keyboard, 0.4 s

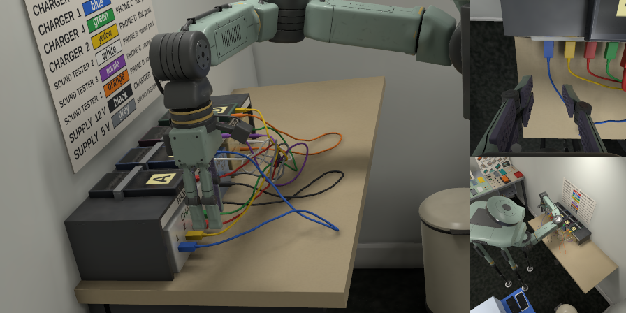R -115 456 918, -1 100 0, 25 0 97, 42. Base. Camera 1360, -6 38 92, 99 17 0

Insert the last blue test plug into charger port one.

> d37 r30 s9
